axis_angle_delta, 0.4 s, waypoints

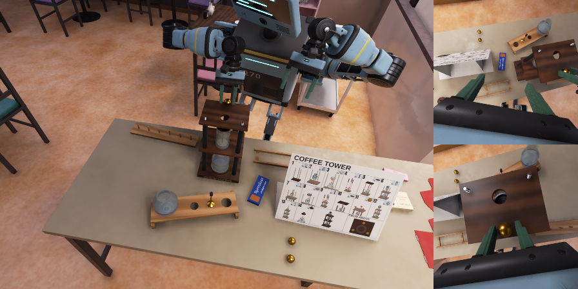R 497 -41 367, 38 12 -92, 29 -96 -1, 39. L 451 197 471, 43 -6 -90, -16 -99 -1, 87. Base. Camera 1260 225 993, -62 -24 -74, -41 91 5

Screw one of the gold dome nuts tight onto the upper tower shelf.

right position: 0.2 0.1 -0.1; rotation: -0.30 0.95 0.02 17.2
left position: 0.0 0.0 0.0
base: 0.0 0.0 0.0
